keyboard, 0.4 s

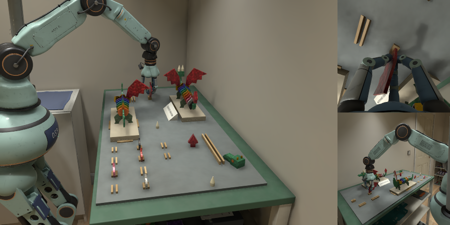R -93 457 1363, -2 100 7, 98 0 19, 2, tips 0 -12 147, 5 5 146, -7 5 145. Base. Camera 514, 0 39 92, 100 -1 0

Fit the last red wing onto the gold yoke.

> a2 r26 s4 e1 x2 thumb 0 1 -1
